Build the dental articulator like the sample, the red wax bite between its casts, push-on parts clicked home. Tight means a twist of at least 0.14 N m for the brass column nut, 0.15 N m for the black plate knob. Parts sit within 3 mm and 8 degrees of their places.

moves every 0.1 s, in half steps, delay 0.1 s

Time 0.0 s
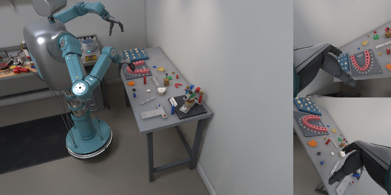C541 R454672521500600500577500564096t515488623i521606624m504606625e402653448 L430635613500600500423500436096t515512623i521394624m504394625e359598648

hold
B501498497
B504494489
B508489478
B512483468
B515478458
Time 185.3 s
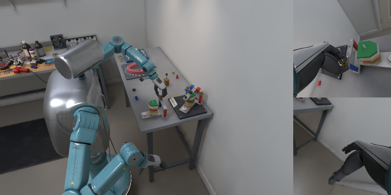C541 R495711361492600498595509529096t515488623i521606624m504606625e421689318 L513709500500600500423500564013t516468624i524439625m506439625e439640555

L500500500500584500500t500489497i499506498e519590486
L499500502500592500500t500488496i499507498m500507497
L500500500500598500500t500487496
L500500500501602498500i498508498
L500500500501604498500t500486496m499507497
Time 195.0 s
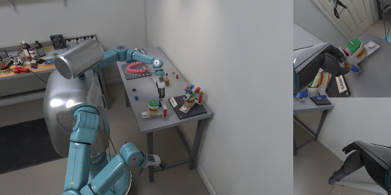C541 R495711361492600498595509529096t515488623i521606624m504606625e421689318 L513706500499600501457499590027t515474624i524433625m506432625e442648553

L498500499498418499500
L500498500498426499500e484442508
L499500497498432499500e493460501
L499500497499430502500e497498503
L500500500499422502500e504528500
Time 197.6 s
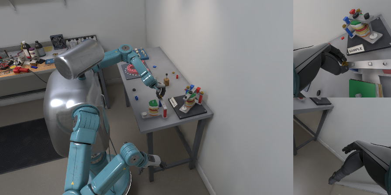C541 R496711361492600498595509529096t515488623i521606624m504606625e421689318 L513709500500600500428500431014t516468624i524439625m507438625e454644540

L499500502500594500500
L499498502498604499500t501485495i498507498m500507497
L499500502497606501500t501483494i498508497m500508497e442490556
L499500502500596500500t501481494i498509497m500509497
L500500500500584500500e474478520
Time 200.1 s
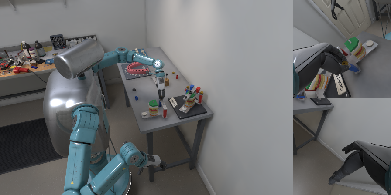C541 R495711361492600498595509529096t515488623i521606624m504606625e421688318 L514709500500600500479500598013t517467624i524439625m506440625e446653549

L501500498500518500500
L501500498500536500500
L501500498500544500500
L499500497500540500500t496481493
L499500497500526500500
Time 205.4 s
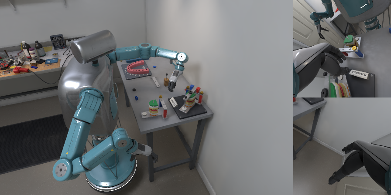C541 R485711375491600500599509506096t515488623i521606624m504606625e403688351 L535698506500600500550500587025t515473624i524433626m507433625e488649556

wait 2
L503504523500492500500t500504500i500497500m500496500
L506510548500480500500t500505500i500496500m500495500
L510518580500462500500t500504500
L516522602500446500500
L517524615500432500500e443506593
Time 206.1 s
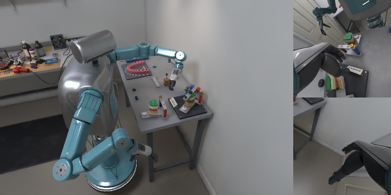C541 R485711375491600500599509506096t515488623i521606624m504606625e403688351 L537701519500600500532500595034t515478624i524429626m507429625e482651568

L517524620500422500500e435502592
L516524617500416500500e429502585
L515524613500416500500e430502573
L516522607500416500500e433498561
L513520603500414500500e442494551
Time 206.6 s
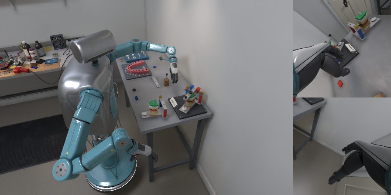C541 R485711376491600500599509506096t515488623i521606624m504606625e403688351 L541707549500600500461500592034t515478624i524429626m507428625e465652589

L514520601500414500500e448492541
L515520599500414500500
L515520599500414500500
L514522601501414498500
L515522604501414498500
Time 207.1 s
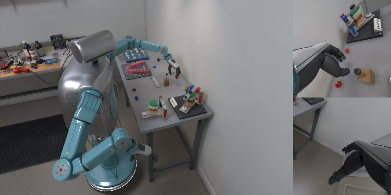C541 R485711375491600500599509506096t515488623i521606624m504606625e403688351 L545713576499600500407500537034t515478624i524429626m507428625e454650597

L515522608500414500500
L517524614500414500500e516496492
L518526618502416501500
L519528614502424501500
L515536599502436501500
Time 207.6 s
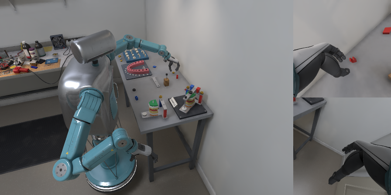C541 R485711375491600500599509506096t515488623i521606624m504606625e403688351 L549719606500600499407500462034t515478624i524429626m507428625e458651594

L509546560502454501500
L504550521502470501500
L502534501
hold
hold
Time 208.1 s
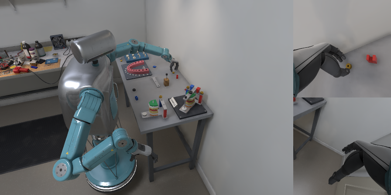C541 R485711375491600500599509506096t515488623i521606624m504606625e403688351 L550729616500600500423500436034t515478624i524429626m507428625e464656589

hold
hold
hold
L498500499500498500500
L499500497
hold
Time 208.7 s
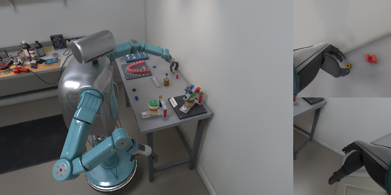C541 R485711375491600500599509506096t515488623i521606624m504606625e403688351 L550729616500600500424500436034t515478624i524429626m507428625e464656589

hold
hold
L502514501t500495500i500506500m500505500
L502526501
L500530500i500506500m500505500
L500524500t500496500i500506500m500505500
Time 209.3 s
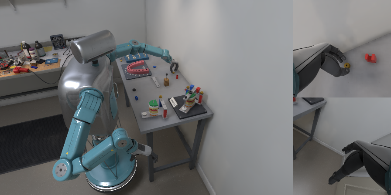C541 R485711375491600500599509506096t515488623i521606624m504606625e403688351 L550732616500600500423500436026t515474624i524434626m507433625e465658588

L500514500i500506500m500505500
L500506500t500496500i500506500m500505500
Lt500496500i500507500m500505500
Lt500501500i500502499m500505500
Lt500497499i499503499m500501499
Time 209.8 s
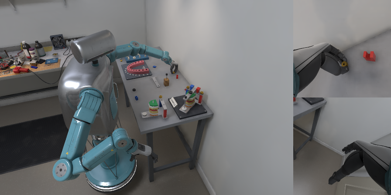C541 R485711375491600500599509506096t515488623i521606624m504606625e403688351 L551735616500600500424500436016t515471625i525441626m507439626e465659587

Lt501491498i499504498m499502498
Lt501485496i499506498m499504498
Lm500505498
L500498500i498508498m500506498
L500480500
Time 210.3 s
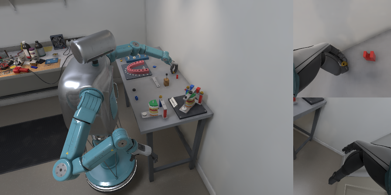C541 R485711375491600500599509506096t515488623i521606624m504606625e403688351 L550735616500600500424500436013t515469624i525441626m506439625e465659587

L499458497e490470513
L496430483e480452522
L493412465
L486418435
L481436412
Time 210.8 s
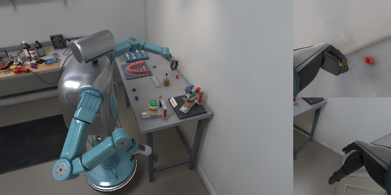C541 R485711375491600500599509506096t515488623i521606624m504606625e403688351 L549719611500600500424500436013t515469624i524442626m506440625e459649593

L477458395
L476476386e495478502
L476486381
L474490381
L474492381
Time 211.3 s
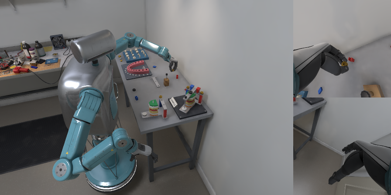C541 R485711375491600500599509506096t515488623i521606624m504606625e403688351 L543711582501600500424501436013t515469624i524442626m506440625e459644594

L474494381e532490476
L475494383e539486469
L475492383
L475492383
L474492381
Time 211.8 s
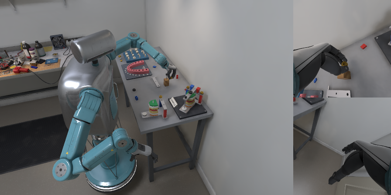C541 R485711375491600500599509506096t515488623i521606624m504606625e403688351 L537708551500600500424501436013t515469624i524442626m506440625e469642585

L474492381e553494440
L475492383e555492432
L475492383e551494424
L476490381e548498416
L474490381e545500408
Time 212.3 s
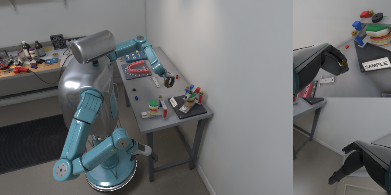C541 R486710376491600500599509506096t515488623i521606624m504606625e403688351 L530706519500600500424500436013t515469624i524442626m506440625e483641566

L473494383e540502404
L475494383
L475492383
L476492388
L479496396e511504402
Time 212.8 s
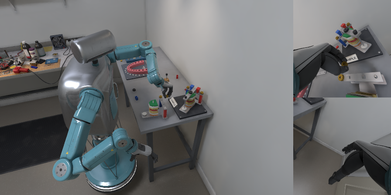C541 R485711376491600500599509506096t515488623i521606624m504606625e403688351 L524704488500600500424500436013t515469624i524442626m506440625e492643540

L483506421e504504424
L489510448
L495510476
L499504493
hold
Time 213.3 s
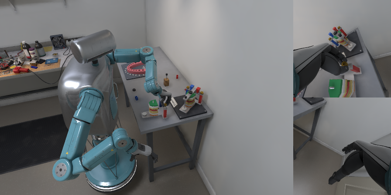C541 R485711375491600500599509506096t515488623i521606624m504606625e403688351 L520706473500600500424500435013t515469624i524442626m506440625e492644527

hold
L502502501
L502506501
L502512501
L500514500
L500514500
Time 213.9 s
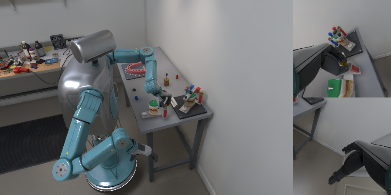C541 R485711375491600500599509506096t515488623i521606624m504606625e403688351 L521707473500600500424500436013t515469624i524442626m506440625e492645527

L500512500
L500508500
hold
hold
L497500501500520500500
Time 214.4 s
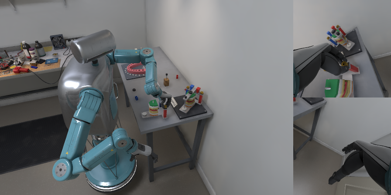C541 R485711375491600500599509506096t515488623i521606624m504606625e403688351 L521709473500600500423500436013t515469624i524442626m506440625e492646527

L497498501500544500500
L497498501500572500500e499478558
L497500501500594500500
L499500502500606500500e488478595
L498500504499608502500t499488496
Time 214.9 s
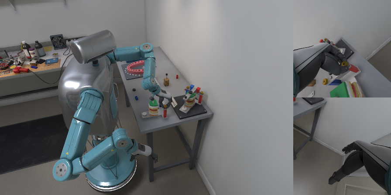C541 R485711375491600500599509506096t515488623i521606624m504606625e403688351 L521709473500600500400500497013t516469624i524442626m506440625e491642543

L498500504499610502500e478486584
L498500504500608500500
L498500504500594500500
L500500504500578500500e489472521
L500500504499570502500
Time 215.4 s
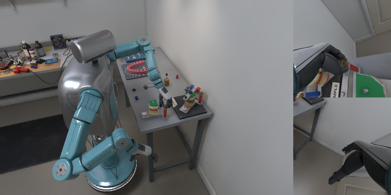C541 R485711375491600500599509506096t515488623i521606624m504606625e403688351 L520709473500600500435500576013t515468624i524441626m506439625e486637558

L503500503500568500500
L503500503500564500500
L503500503500564500500e503566508
L504500502500572500500e505598498
L503500503499586502500
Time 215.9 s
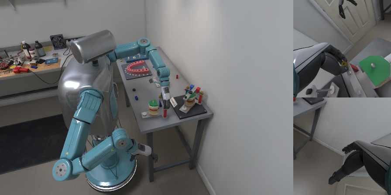C541 R485711375491600500599509506096t515488623i521606624m504606625e403688351 L520709473500600501490500599013t515468624i524441626m506440625e487648559

L503500503499596502500
L504500502500604500500
L502500501500608500500
L502500501500610500500t499489497i498509496
L502500501500602500500e508484373
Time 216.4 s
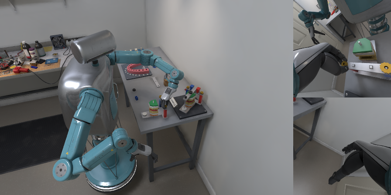C541 R485711376491600500599509506096t515488623i521606624m504606625e403688351 L521709473500600500574500568013t515468624i524441626m506440625e491656536

L503498499500582500500
L503498499502556501500
L501498498502528501500
L500498500501510498500
hold
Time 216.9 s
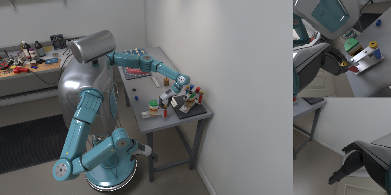C541 R485711376491600500599509506096t515488623i521606624m504606625e403688351 L521709473500600500595500530013t514469624i524441625m506440625e491654519

hold
L503498499
hold
hold
Lt500493499i499505499m500504499
L503496499t500499500i500501500m500501500
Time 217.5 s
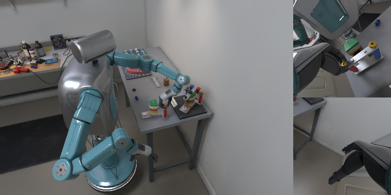C541 R485711376491600500599509506096t515488623i521606624m504606625e403688351 L521709473500600500596500530014t514469624i524441626m506440625e491654519

Lt500501500i500499500m500499500
Lt500502499i500499499m500499499
L500494500500496500500t500502499i499499499m500498499
L500488500500488500500t500503500i499498500
L500486500500470500500t500504501i499493500m500495500
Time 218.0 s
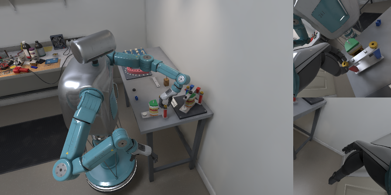C541 R485711375491600500599509506096t515488623i521606624m504606625e403688351 L521707473500600500594500533019t514471623i524437626m506437625e491653521

L500490500500450500500i500493500
L499496502500426500500t501502500i500496499e502498598
L499498502499406502500i500499500
L499498502499394502500t501500500i500501500
L497500501497394501500e479484611
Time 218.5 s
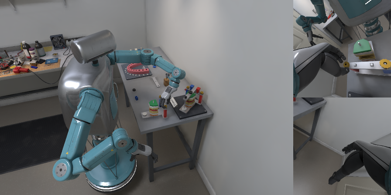C541 R485711376491600500599509506096t515488623i521606624m504606625e403688351 L521706473500600501550499586027t515474624i524432625m506432625e490653545

L497500501498400499500
L498500499498406499500e480448563
L500500500498416499500
L499500502497426501500e489432517
L498500499499432502500e493438501
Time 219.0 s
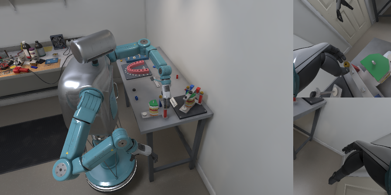C541 R485711376491600500599509506096t515488623i521606624m504606625e403688351 L521706474500600500472500596027t515474624i524432625m506432625e486640560

L496500498499432502500e497476501
L496502498499428502500e502526505
L502500501500422500500e507542494
L504496500501414498500
L502498496499402497500
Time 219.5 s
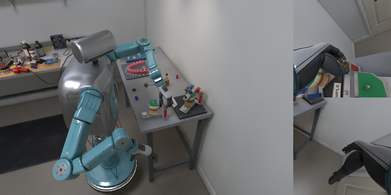C541 R486710376491600500599509506096t515488623i521606624m504606625e403688351 L520706474499600501418499557027t515474624i524432625m506432625e487642558

L502500496498394499500e523510429
L501500498500392500500
L501500498502392501500e519504404
L499500497502392501500e512502399
L501502498503402499500
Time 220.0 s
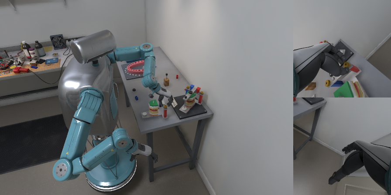C541 R485711375491600500599509506096t515488623i521606624m504606625e403688351 L520706473500600499406499465027t515474624i524432625m506432625e492644537

L500508500503420499500e501514425
L498514499502446501500e499510452
L498514499500474500500e499514476
L500512500500490500500e499514491
L500506500500498500500e500508500
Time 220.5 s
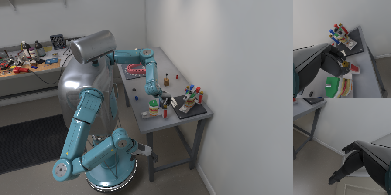C541 R485711375491600500599509506096t515488623i521606624m504606625e403688351 L520709473500600500430500429027t515474624i524432625m506432625e492648526

hold
L500500500
Lm500501500
Lt500495500i500505500m500505500
L502500501
Li500505500m500505500
Lt500501500i500501500m500501500
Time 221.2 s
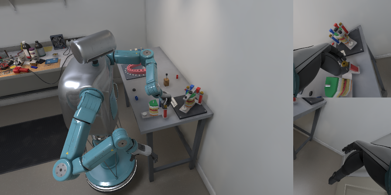C541 R485711375491600500599509506096t515488623i521606624m504606625e403688351 L521709473500600500429500429019t515470624i524437625m506437625e492648526

L500500500500512500500t501487496i499506498m500506497
L500500500500532500500t503472489i498513495m499513494
L499500502500560500500t503471488i498514495m499514493
L501500503500588500500t502476491i498512496m500512495e498476573
L501500503500606500500t502474489i498513495m500512494
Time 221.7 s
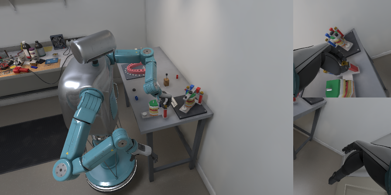C541 R485711375491600500599509506096t515488623i521606624m504606625e403688351 L520709473500600500411500455012t516467623i524439625m505440624e492645535

L501500503500612500500t502472488i498514495m500512494e486478600
L501500503500612500500i498513495
L501500503500612500500t502476490i497511496m500510495e477486586
L501500503499604502500t501479492i497510496m500509496e479476561
L501500503499588502500t501482493i498509497m499508497
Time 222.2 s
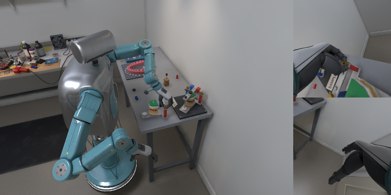C541 R485711376491600500599509506096t515488623i521606624m504606625e403688351 L520709473500600501414500551012t516466623i524439625m506439624e487640557

L501500503497578501500t500484494i498509497m499508497e490476520
L501500503497572501500
L502500501500568500500t500485495
L503500499500566500500t500484494e502552505
L503500499500570500500t500482493i499511496m500509496e504586500
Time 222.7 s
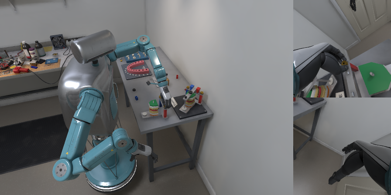C541 R485711375491600500599509506096t515488623i521606624m504606625e403688351 L521709474500600501465499594013t516467623i523438625m506439625e486641559

L504500502500582500500
L502500501500594500500t500481493m500509496
L502500501500604500500t500481493
L502500501500610500500
L503500499500612500500
